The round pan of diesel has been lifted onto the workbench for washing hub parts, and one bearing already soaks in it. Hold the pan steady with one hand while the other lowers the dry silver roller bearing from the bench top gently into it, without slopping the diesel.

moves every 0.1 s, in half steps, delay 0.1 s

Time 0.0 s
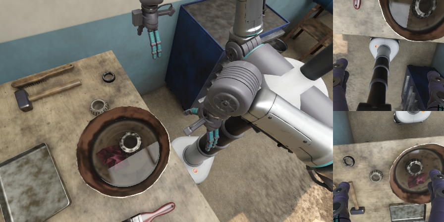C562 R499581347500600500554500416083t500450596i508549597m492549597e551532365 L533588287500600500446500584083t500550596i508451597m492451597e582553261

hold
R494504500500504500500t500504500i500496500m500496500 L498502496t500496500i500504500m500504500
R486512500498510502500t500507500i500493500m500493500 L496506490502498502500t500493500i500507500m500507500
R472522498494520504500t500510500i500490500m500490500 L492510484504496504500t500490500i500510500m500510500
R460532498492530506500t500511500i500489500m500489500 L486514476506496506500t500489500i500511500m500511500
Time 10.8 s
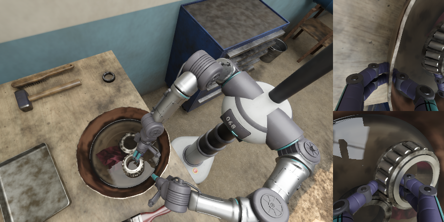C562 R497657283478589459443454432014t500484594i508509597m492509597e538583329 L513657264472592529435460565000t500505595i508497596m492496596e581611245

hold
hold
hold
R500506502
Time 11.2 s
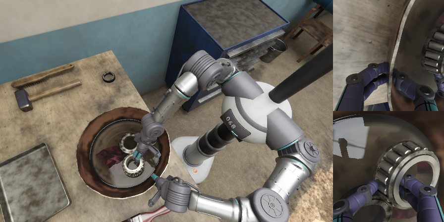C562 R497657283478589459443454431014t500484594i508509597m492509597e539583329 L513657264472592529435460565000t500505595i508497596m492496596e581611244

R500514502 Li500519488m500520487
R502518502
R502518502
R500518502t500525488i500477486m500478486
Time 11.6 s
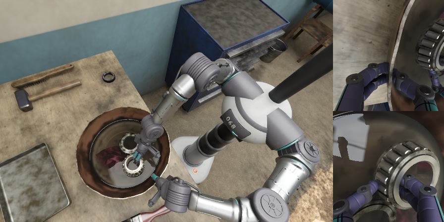C562 R497661283478589459443454431014t500484594i508509597m492509597e537585329 L513657264472592529435460565000t500505595i508497596m492496596e581611244

R500516500
R502516500
R502514500t500526486i500478487m500478487
R502514502
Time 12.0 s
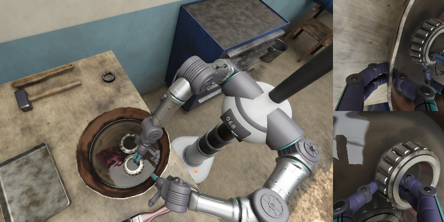C562 R497665283478589459443454431014t500483595i508509597m492509597e535588328 L513657264472591529435460565000t500505595i508497596m492496596e581611244

R502512502
R500510502
R500510502
R500508502
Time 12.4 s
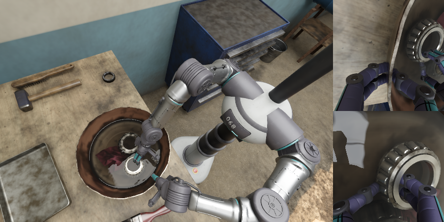C562 R497669283478588459444454431014t500484594i508509597m492509597e534590328 L513657264472591529435460565000t500505595i508497596m492496596e581611245

R502506502
R500504502
R500504502
hold
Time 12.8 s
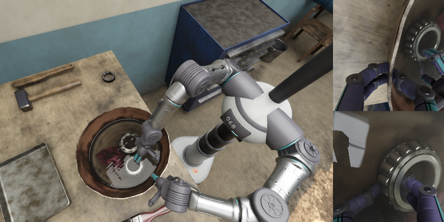C562 R497670283478589459443454431014t500484594i508509597m492509597e533591328 L513657264472591529436460565000t500505595i508497596m492496596e581611245

hold
hold
R502494502500500500500
hold
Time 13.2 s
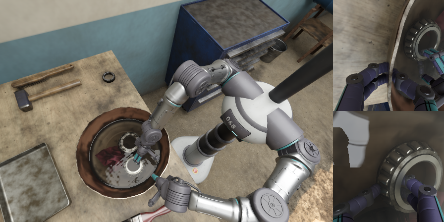C562 R497671283478589459443454431014t500484594i508509597m492509597e533592328 L513657264472592529435460565000t500505595i508497596m492496596e581611245

hold
hold
R502494502500500500500
hold
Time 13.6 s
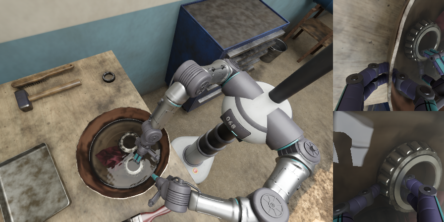C562 R498670283478589460443455431014t500484594i508509597m492509597e533591328 L513657264472592529435460565000t500505595i508497596m492496596e581611245

hold
Lt500476482m500521486
hold
R500502500t500524488i500480489m500480489
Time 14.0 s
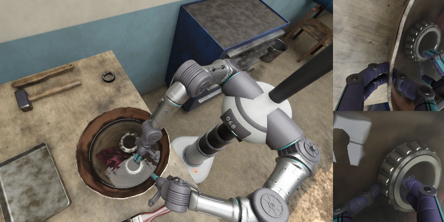C562 R498670283478589460443455431014t500484594i508509597m492509597e534591328 L513657264472592529435460565000t500505595i508497596m492496596e581611245

Rt500514495i500491495m500491495
Rt500501500i500505499m500505499
Rt500496502i500510500m500510500
Ri500510500m500510500
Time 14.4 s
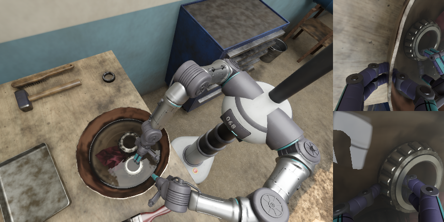C562 R497671283478589460443455431018t500483595i508513597m492512597e533592328 L513657264472592529435460565000t500505595i508497596m492496596e581611245

Rt500496501i500508500m500508500
Ri500503500m500503500
Rt500499500
R500496500i500499500m500499500
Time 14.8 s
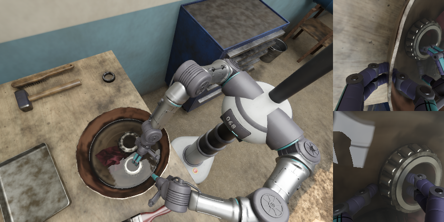C562 R498670283478589460443455431030t500479596i508521597m492520597e533592328 L513657264472591529435460565000t500505595i508497596m492496596e581611245

R500490500498500502500t500501500
R500480500i500499500 Lt500486492i500510495m500511494
R502468502 Lt500499500i500501500m500501500
R502452504t500496500i500503500m500504500 Lt500501500i500499500m500499500
